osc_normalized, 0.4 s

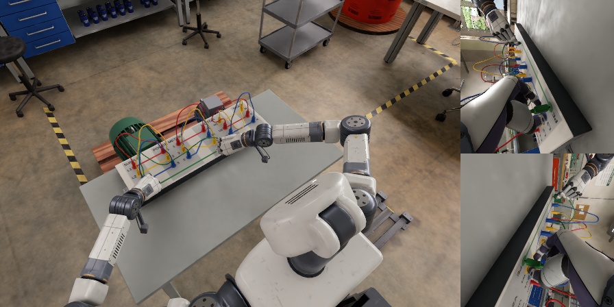R 627 -181 71, 77 1 -64, -2 100 0, 7, tips 15 31 124, 16 63 125, 7 45 63, -10 42 57, -22 42 51. L 623 168 72, 68 1 -73, -1 100 0, 7, tips 16 -32 124, 16 -63 125, 7 -45 63, -10 -43 56, -22 -42 51. Base. Camera 11 239 1043, 47 -36 -81, -58 -81 2

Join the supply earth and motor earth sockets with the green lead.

[0.000, 0.000, 0.102, 0.000, 0.000, 0.000, 0.78, 0.000, -0.006, 0.006, -0.003, 0.007, 0.003, -0.006, -0.004, 0.020, 0.001, -0.003, 0.029, 0.005, -0.012, 0.033, -0.001, -0.024, 0.101, 0.000, 0.000, 0.000, 0.78, -0.004, 0.014, 0.000, -0.003, -0.011, 0.000, -0.006, 0.006, 0.043, 0.002, 0.018, 0.041, 0.000, 0.007, 0.027, 0.000, 0.000, 0.000]
